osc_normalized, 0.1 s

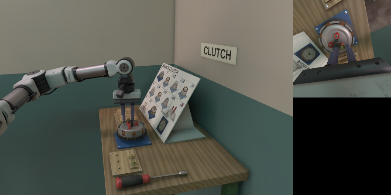R 763 79 92, 0 0 -100, -84 55 0, 25. Base. Camera 345 -682 464, 53 79 -31, 82 -57 -2

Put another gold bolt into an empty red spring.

[-0.030, -0.060, 0.025, 0.000, 0.000, 0.109, 0.60, 0.000, 0.000, 0.000]
